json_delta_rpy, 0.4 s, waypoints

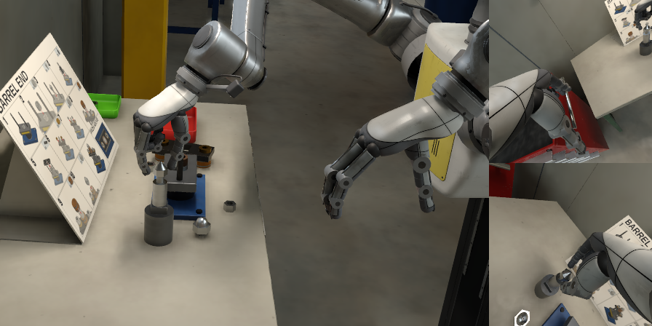R 672 118 155, 1 0 -100, 93 36 0, 19, tips 15 26 134, 17 75 136, 7 48 77, -11 44 70. L 417 531 319, 0 0 -100, -100 0 0, 104, tips 9 10 133, 25 -112 135, 7 -113 135, -11 -113 131. Base. Camera 725 1292 750, -16 -88 -44, -99 13 8

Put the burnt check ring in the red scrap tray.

{"right": {"position": {"x": -6.3, "y": -17.9, "z": 44.0}, "grip": 0.22, "thumb": {"thumb_x": 0.0, "thumb_y": -2.9, "thumb_z": 0.0}, "index": {"index_x": 0.0, "index_y": 3.0, "index_z": 0.0}, "middle": {"middle_x": 0.0, "middle_y": -0.3, "middle_z": 3.1}, "ring": {"ring_x": 0.0, "ring_y": 0.0, "ring_z": 0.7}}, "left": {"position": {"x": -0.2, "y": 0.4, "z": -0.1}}, "base": {"forward": 0.1, "left": 0.0, "turn_left": 0.0}}
